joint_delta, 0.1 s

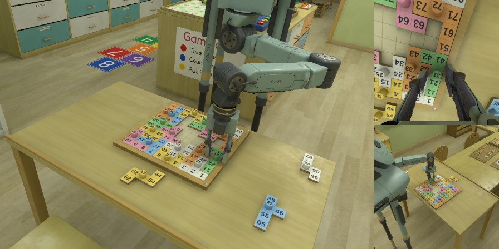R joints -63 90 85 110 88 95 130, 692 69 37, 0 0 -100, -6 100 0, 40. Torso joints 549. Base. Camera 1390 178 603, -79 -24 -56, -34 94 8

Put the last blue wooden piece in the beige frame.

R501511486492485510485500 B500500500
